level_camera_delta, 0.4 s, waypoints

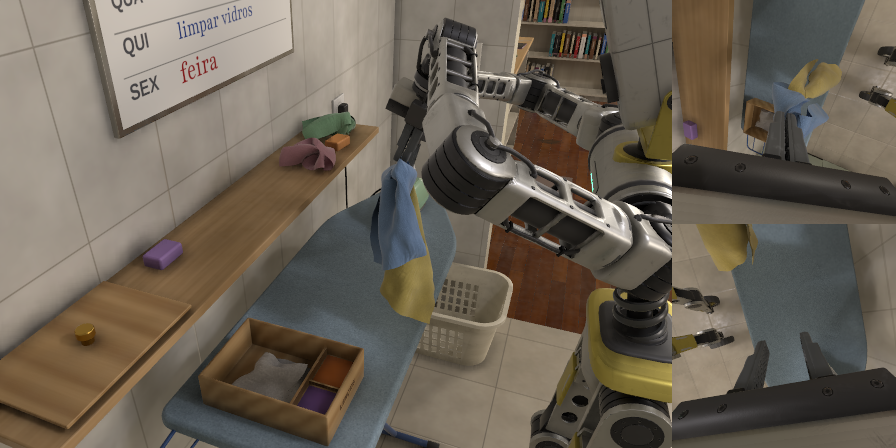R 177 524 1125, -29 93 -21, -89 -19 41, 40. L 109 383 902, -31 94 13, 87 34 -36, 2. Base. Camera 1653, -1 50 87, 100 2 0

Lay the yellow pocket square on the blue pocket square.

R491555463448492499500 L500500500500500500502
